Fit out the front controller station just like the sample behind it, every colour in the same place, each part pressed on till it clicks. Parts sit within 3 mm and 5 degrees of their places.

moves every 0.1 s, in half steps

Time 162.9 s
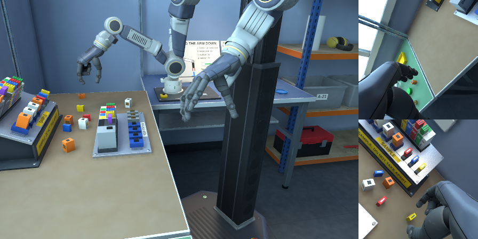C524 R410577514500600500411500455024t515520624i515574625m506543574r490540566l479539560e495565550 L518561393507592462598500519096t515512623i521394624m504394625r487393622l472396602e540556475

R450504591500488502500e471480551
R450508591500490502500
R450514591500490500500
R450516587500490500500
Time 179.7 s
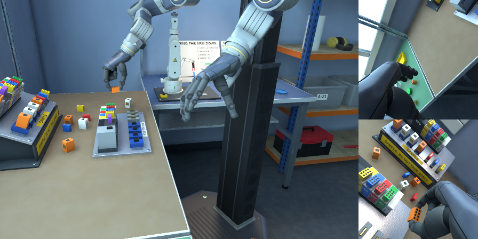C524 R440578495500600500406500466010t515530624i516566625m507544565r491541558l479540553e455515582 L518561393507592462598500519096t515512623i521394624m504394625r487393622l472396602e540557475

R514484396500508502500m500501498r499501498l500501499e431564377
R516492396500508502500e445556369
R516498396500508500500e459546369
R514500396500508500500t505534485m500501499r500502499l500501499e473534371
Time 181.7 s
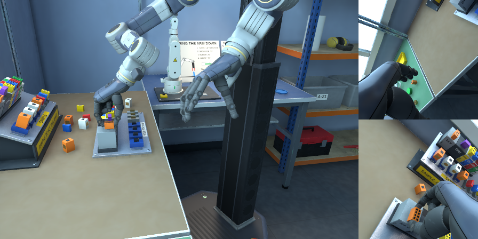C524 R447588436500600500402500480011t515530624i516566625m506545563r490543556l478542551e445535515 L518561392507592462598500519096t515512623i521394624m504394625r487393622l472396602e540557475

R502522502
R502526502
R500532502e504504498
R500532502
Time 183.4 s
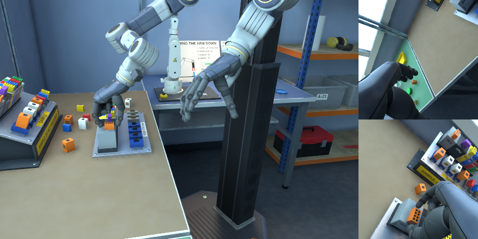C524 R447586436500600500402500480024t514520624i515573625m507544567r490542559l478540554e445535515 L518561392507592462598500519096t515512623i521394624m504394625r487393622l472396602e540556475

R477452542500504500500m500500506r500500504l500500503e481482536
R458472573500508500500m500500505r500500504l500500503e480486572
R446488589500510500500m500500502l500500502e488494592
R444496593500508500500m500500502r500500502e496496598
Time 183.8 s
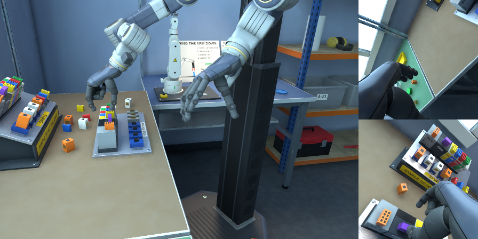C524 R440579447500600500401500484024t514519624i515574626m507543573r490541563l478540557e441532529 L518561392507592462598500519096t515512623i521394624m504394625r487393622l472396602e540556475

R446500591500508500500r500500502e504494598
R446498589502510500500l501500501e510492594
R446498589502510500500r500499501e516490592
R446500589500508500500l500499501e522486590
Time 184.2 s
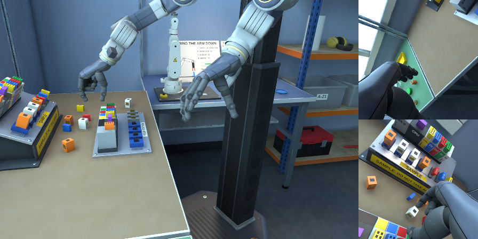C524 R426579470500600500400500492024t514519624i515574626m507543574r490541566l479540559e443530551 L518561393507592462598500519096t515512623i521394624m504394625r487393622l472396602e540556475

R446500591500508500500l500499501e526482585
R446502591500510500500e530482579
R446506589502510500500e534482571
R446508589502508500500e537484565
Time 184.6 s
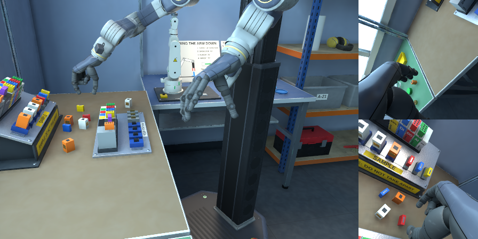C524 R413580490500600500400500499024t514519624i515574626m507543574r490540566l479539560e450527569 L518561393507592462598500519096t515512623i521394624m504394625r487393622l472396602e540556475

R450516587500508500500e537486557
R452522581500508502500e535490547
R457526569500508502500e529494533
R467532557500506500500
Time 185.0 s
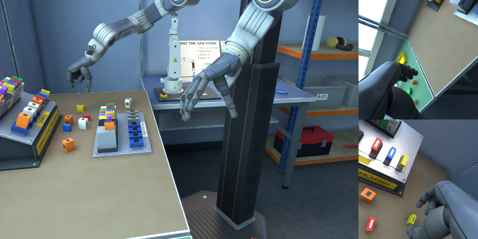C524 R403584506500600500400500504024t514519624i515574626m507543574r490540566l479539560e458524580 L518561393507592462598500519096t515512623i521394624m504394625r487393622l472396602e540557475

R475542543500504500500
R481550534500504502500
R488550522
R496546510500502500500e506516494
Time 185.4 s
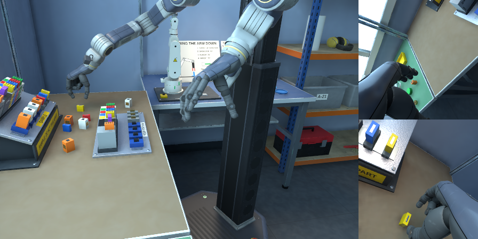C524 R397596516500600500400500507024t514519624i515574626m507543574r490540566l479539560e462528581 L518561393507592462598500519096t515512623i521394624m504394625r487393622l472396602e540557475

R502528502
hold
hold
hold
hold
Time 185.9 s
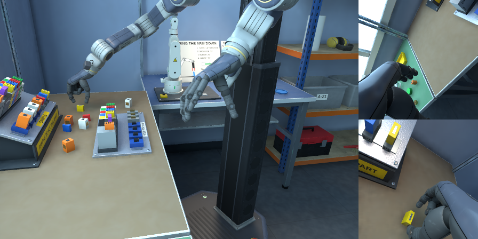C524 R397600516500600500400500508024t514519624i515574626m507543574r490540566l479539560e462529581 L518561393507592462598500519096t515512623i521394624m504394625r487393622l472396602e540557475

R502512500
R502526500t500505500i500494500
R502530500i500493500
R502526500t500505500i500493500
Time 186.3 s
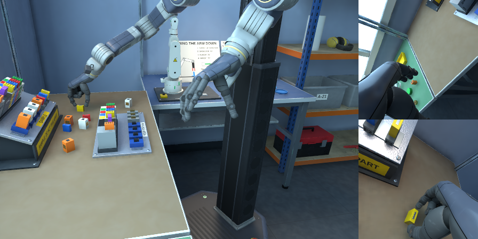C524 R397604516500600500400500508019t515523625i515569626m507543574r490540566l479539560e463531579 L518561393507592462598500519096t515512623i521394624m504394625r487393622l472396602e540557475

R502514498t500505500i500493500
Rt501505500i501493500
R502498500t500501500i500497499
Rt502514496i503485495m500500499r500500499l500501498
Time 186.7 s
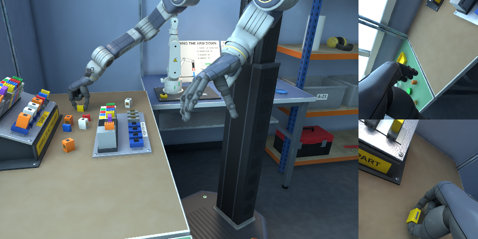C524 R396606516500600500400500508014t515525625i515565626m507543574r490540566l479539560e463532579 L518561393507592462598500519096t515512623i521394624m504394625r487393622l472396602e540557475

Rt503527490i505473488m500500497r500500497l501500497
R502494500t504537484i506466483l501500497
R506470500t504536485i506466483m500500497r500500497l501501497e494484508
R512446498i507466483m500500497r500500497l501500497e494474514
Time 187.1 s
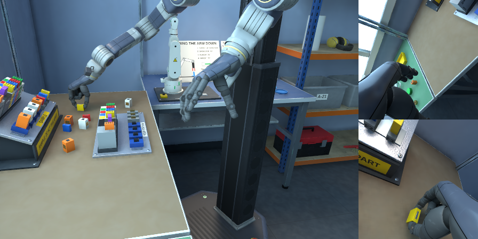C524 R397605516500600500400500508011t515527624i516563625m507544572r490540563l479539557e463531580 L518561393507592462598500519096t515512623i521394624m504394625r487393622l472396602e540557475

R532434491500496502500m500500497r500500497l500500498e502474520
R556432485500492500500m500500497r500500497l500500498e511476524
R576446480500490500500e517484524
R588464478500488500500m500500497r500501497l500501498
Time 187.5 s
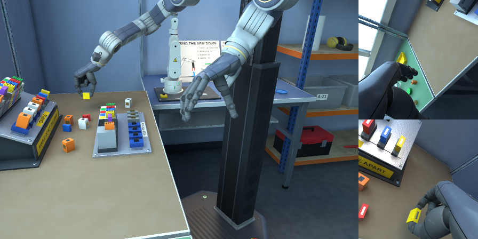C524 R407590514499600500400499503011t515527624i515563625m507544568r490540559l479540554e465526585 L518561393507592462598500519096t515512623i521394624m504394625r487393622l472396602e540556475

R594480476502486500500
R597490474502486498500m500500497l500501498
R598498476500488498500m500500497r499501499e518508508
R596500476500488500500e514508504
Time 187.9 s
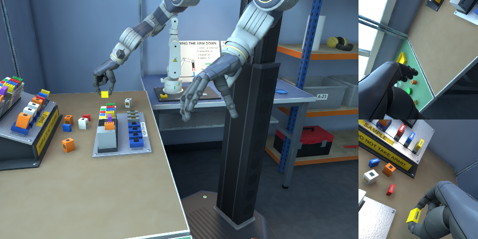C524 R426588509499600500400499494011t515527624i515563625m507544565r490541557l479541552e471527588 L518561393507592462598500519096t515512623i521394624m504394625r487393622l472396602e540557475

R595500474500486500500m500501499r499501499l500501499
R596504476500486498500
R586510478500488498500
R570518481500490500500r500502499
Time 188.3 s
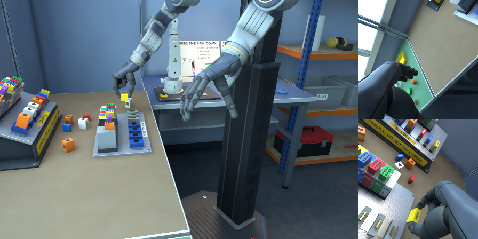C524 R446588504499600500401499484012t515527624i515563625m507545563r490542556l478542551e473531587 L518561393507592462598500519096t515512623i521394624m504394625r487393622l472396602e540556475

R546530487500494500500
R522536496
R508524500500498498500
R504508500
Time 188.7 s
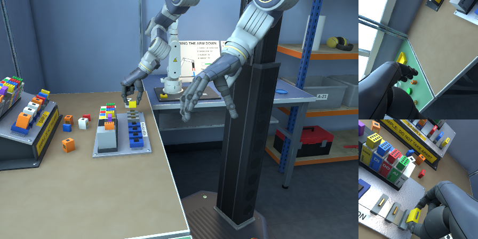C524 R454595502500600500402500480012t515527624i515563625m507545563r490543556l478542551e474533585 L518561393507592462598500519096t515512623i521394624m504394625r487393622l472396602e540556475

hold
hold
R502504500
R500510500500502500500
R500514500e490500494
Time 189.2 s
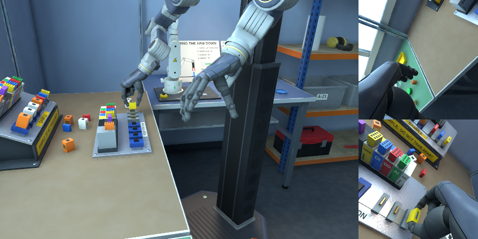C524 R454596502500600500402500480012t515527624i515563625m507545563r490543556l478542551e474534585 L518561393507592462598500519096t515512623i521394624m504394625r487393622l472396602e540556475

R502516500e480494492
R502518500e480494492
R500522500e484496490
R500520500e482496490
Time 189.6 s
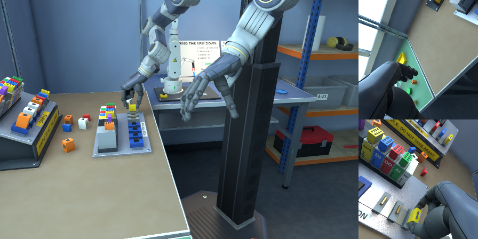C524 R454599502500600499402500481012t514527624i515563625m507545563r490543556l478542551e470532584 L518561393507592462598500519096t515512623i521394624m504394625r487393622l472396602e540557475

R500516500e480494490
Re486496492
hold
hold
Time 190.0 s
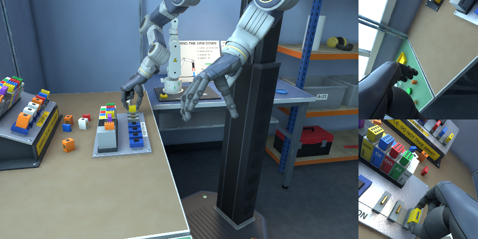C524 R454600502500600499402500481012t514527624i515563625m507545563r490543556l478542551e467531583 L518561393507592462598500519096t515512623i521394624m504394625r487393622l472396602e540557475

R502508500
R502504502t505527490i505474489
R502502502t501510498i501491498
R502500500t500499500i500501500
Rt500498500i500502500
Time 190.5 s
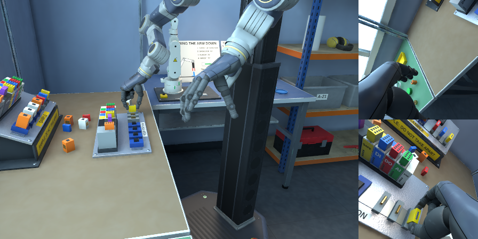C524 R454600502500600500402500481014t514525624i515564625m507545563r490543556l478542551e467531583 L518561393507592462598500519096t515512623i521394624m504394625r487393622l472396602e540557475

Rt500497500i500503500
Rt500497500i500504500
R502494500t501494500i500508500m500500502r500498504l500498504
R502466500t501496500m500498507l500499503
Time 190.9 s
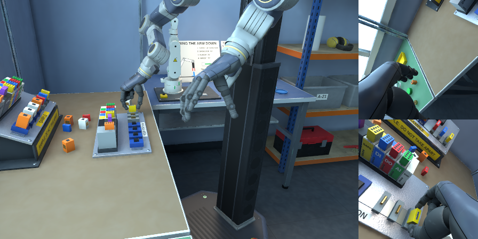C524 R454600502500600500402500481021t514521624i515569625m507545564r490543556l478541551e467531583 L518561393507592462598500519096t515512623i521394624m504394625r487393622l472396602e540557475

R496440496500502502500t501498500m499499509r500498507l501498506
R468436479502510502500m499499507r500499504l501499503
R437448459502516500500m500501504l500500502
R421468448500518500500m500500502r500500502l500500502e471542439
